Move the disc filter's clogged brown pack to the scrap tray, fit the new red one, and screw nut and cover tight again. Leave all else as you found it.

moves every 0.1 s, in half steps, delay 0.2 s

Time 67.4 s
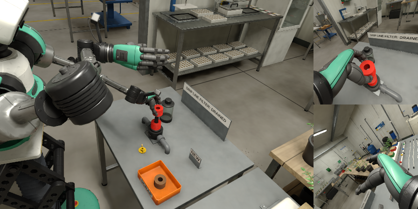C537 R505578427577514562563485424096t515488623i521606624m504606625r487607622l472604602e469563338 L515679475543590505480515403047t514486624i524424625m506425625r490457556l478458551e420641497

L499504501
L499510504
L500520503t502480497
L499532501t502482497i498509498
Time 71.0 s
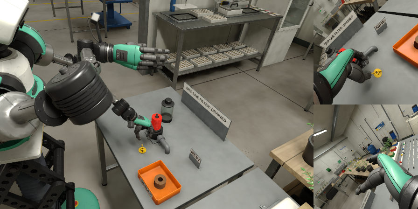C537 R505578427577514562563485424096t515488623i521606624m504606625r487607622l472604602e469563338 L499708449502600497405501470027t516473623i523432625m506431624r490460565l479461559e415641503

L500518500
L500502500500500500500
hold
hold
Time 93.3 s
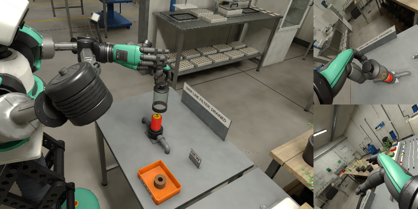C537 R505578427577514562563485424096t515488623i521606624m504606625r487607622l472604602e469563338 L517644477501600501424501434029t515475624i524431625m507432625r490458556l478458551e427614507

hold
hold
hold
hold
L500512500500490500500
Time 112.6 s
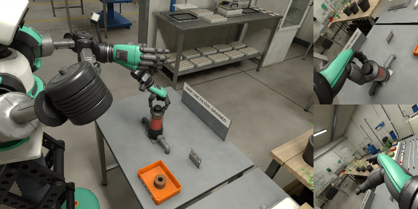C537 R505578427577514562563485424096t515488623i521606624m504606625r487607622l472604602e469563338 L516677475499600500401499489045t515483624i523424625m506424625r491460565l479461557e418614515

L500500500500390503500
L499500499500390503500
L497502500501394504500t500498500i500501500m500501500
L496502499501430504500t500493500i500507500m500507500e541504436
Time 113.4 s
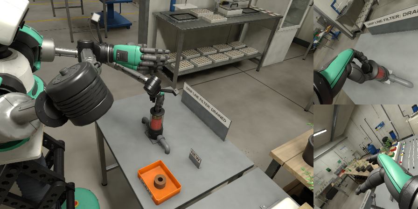C537 R505578427577514562563485424096t515488623i521606624m504606625r487607622l472604602e469563338 L516677475500600500475500403032t515477625i524431625m507429626r491460566l479461559e435618493

Lt503466487i498514495m499515493r500500497l501500497
L499500499501502501500t504462484i498518494m499519492r500500497l501499497
L499500501500522500500t504462483i497518493m499520491r500500497l501499497
L499500501500548500500t503464485i497517494r500500497
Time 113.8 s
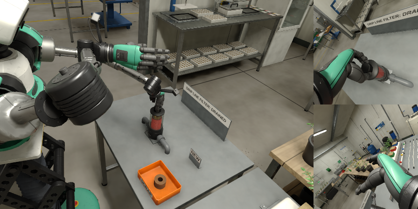C537 R505578427577514562563485424096t515488623i521606624m504606625r487607622l472604602e469563338 L516677475500600500475500403029t516475624i524432625m506430625r490460564l479461557e436618493

L499500501499562499500t502468487i498515495m499517493r500500497l500500498
L500500503499566499500t501469487r500500497l500500498
L500500503500566500500t501465484i498518494m500518492l500500498e465486550
L501498501501564499500t501463483i498518494m500519492r500499497l500499498
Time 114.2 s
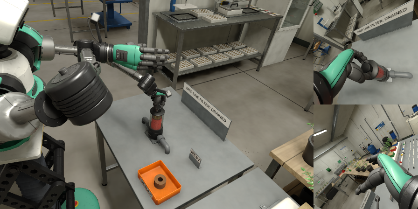C537 R505578427577514562563485424096t515488623i521606624m504606625r487607622l472604602e469563338 L516677475500600500443500418029t517474624i523432625m505430625r490460560l479460554e431618500

L501498501500564497500l500499498
L503498503499566499500
L503498503499566499500r499499499l500499499
L503498503499566499500e473488526
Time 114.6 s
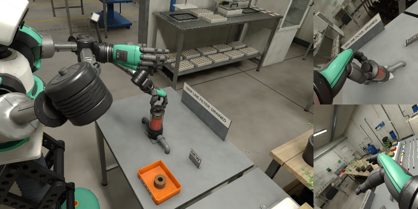C537 R505578427577514562563485424096t515488623i521606624m504606625r487607622l472604602e469563338 L516677475500600500411500454028t517475624i524432625m505430625r490459557l479459552e424616510

L504498504499566499500
L504498504500564497500t501463484r500498499
L506498503500564497500
L506498503499566499500
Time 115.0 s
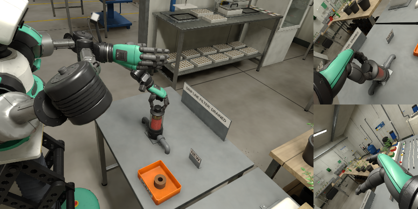C537 R505578427577514562563485424096t515488623i521606624m504606625r487607622l472604602e469563338 L515677475499600500400499502028t517475624i524433625m505431625r490458556l478458551e418614515

L506498503499566499500
L506498500499566499500t499462483
L506498500499566499500
L504498499497568497500t494462483m501516493
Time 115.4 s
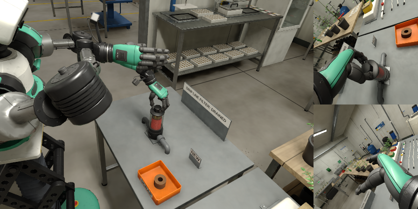C537 R505578427577514562563485424096t515488623i521606624m504606625r487607622l472604602e469563338 L515678475499600500412499548028t520475624i523432625m505432624r490457556l478458551e417615516

L504498499497568497500
L503498497499566499500e542504457
L501498496499546499500t488463484
L500498494499522499500t484464484i499520494
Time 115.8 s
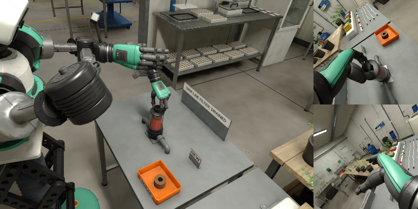C537 R505578427577514562563485424096t515488623i521606624m504606625r487607622l472604602e469563338 L516678476499600500444499583026t526474623i523432625m505434624r490457556l478458551e423618510

L499498499500490500500t481463483m502513494
hold
hold
L500500497
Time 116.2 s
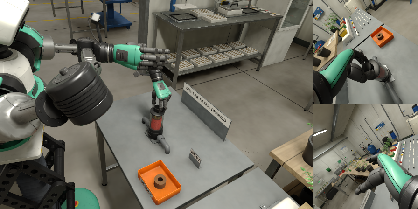C537 R505578427577514562563485424096t515488623i521606624m504606625r487607622l472604602e469563338 L516678476500600500449500586026t528473623i524431625m505434624r490457556l478458551e425618507

hold
L499500499500500500500t493478493i499511497m501508497
L499500499500486500500t499498500i500501500m500501500
L500498497500476503500t500501500i500499500m500499500
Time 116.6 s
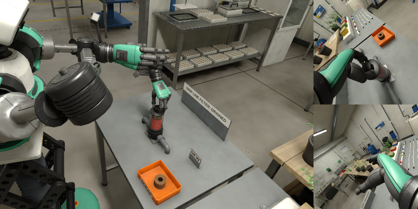C537 R505578427577514562563485424096t515488623i521606624m504606625r487607622l472604602e469563338 L516678476500600500448500585026t528473623i524431625m505434624r490457556l478458551e425618508

L499500499500472503500t500501500i500498500m500498500
L500498500500474500500t500501500i500498500m500498500
L500494500500482500500t500501499i500497500m500497500
L500484500500490500500t496508500i500492500m500492500r500501502l500501501
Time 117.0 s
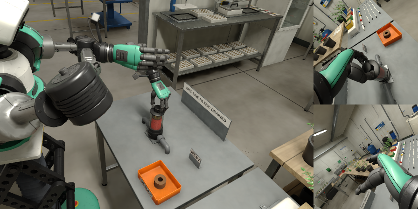C537 R505578427577514562563485424096t515488623i521606624m504606625r487607622l472604602e469563338 L516678476499600501433499574031t528477623i524430625m505432625r490457556l478458551e422618511

L500468500t490515500i500487500m500487500r500502506l500501503
L492446500499496496500t489513501i500488500m501488500r500501504l500501504
L477422500497490486500t492507501i500494500m501492500r500503504l501503504e457466542
L456414501496482473500r500502504l501501505
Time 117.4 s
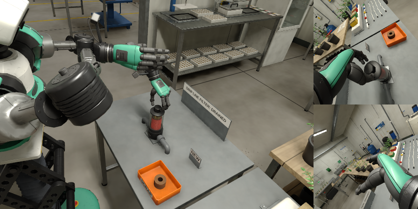C537 R505578427577514562563485424096t515488623i521606624m504606625r487607622l472604602e469563338 L516673476500600500428500569052t522487624i524419625m506421625r490458559l478459553e420616513

L428426497495476463500t498500500l501501504
L410442496497472459500
L401458493497472459500r500500502
L400474488496476462500l500500501
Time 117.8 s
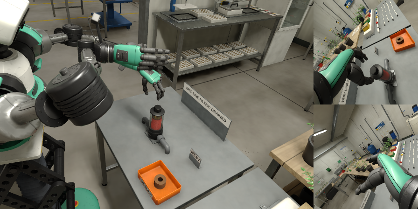C537 R505578427577514562563485424096t515488623i521606624m504606625r487607622l472604602e469563338 L505656475522598499421518558060t516491624i524415625m506416625r490461564l479461558e404609525

L414490486498482469500r500499501
L435510490499486479500r500499501
L462516495500492489500
L484508498
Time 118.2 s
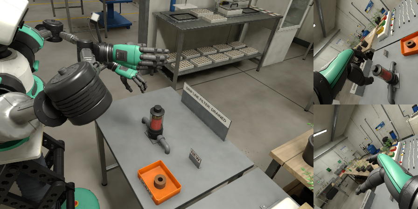C537 R505578427577514562563485424096t515488623i521606624m504606625r487607622l472604602e469563338 L487651473547588503420540545061t516491624i524415625m506416625r490460565l479461559e379608532

hold
hold
hold
hold
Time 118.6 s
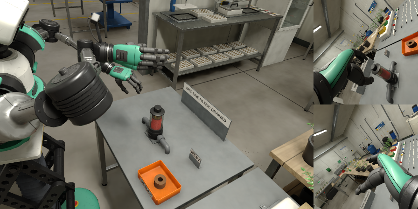C537 R505578427577514562563485424096t515488623i521606624m504606625r487607622l472604602e469563338 L483652473549587504420543543061t516491624i524415625m506416625r490460566l479461560e373609532

hold
hold
hold
hold
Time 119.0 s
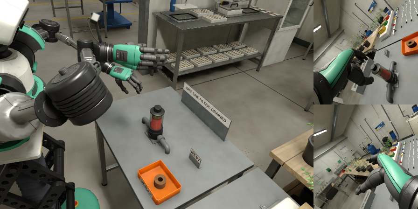C537 R505578427577514562563485424096t515488623i521606624m504606625r487607622l472604602e469563338 L483652473549587505420543543061t516491624i524415625m506416625r490460566l479461560e373609532

L500500500
hold
hold
hold
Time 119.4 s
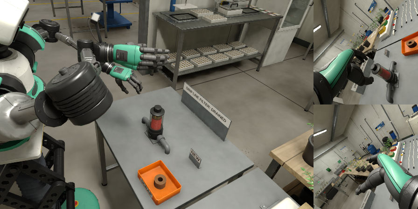C537 R505578427577514562563485424096t515488623i521606624m504606625r487607622l472604602e469563338 L483652473549587505420543543061t516491624i524415625m506416625r490460566l479461560e373609532

done
